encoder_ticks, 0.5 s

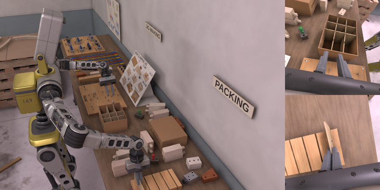R joints 94 77 -121 88 -104 66 105, 391 -540 74, 0 -26 -96, -100 -3 1, 3. L joints 33 58 -39 99 -73 71 -70, 422 195 142, 1 -74 -67, -100 1 -3, 25. Torso joints 477. Base. Camera 110 -1416 1136, 27 81 -53, 95 -32 0
3113,2925,675,3044,861,2803,3245,3,2422,2703,1608,3173,1215,2859,1246,25,477,0,0,2048

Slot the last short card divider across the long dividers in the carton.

3178,2967,725,3090,859,2914,3218,3,2422,2703,1608,3173,1215,2859,1246,25,477,0,0,2048
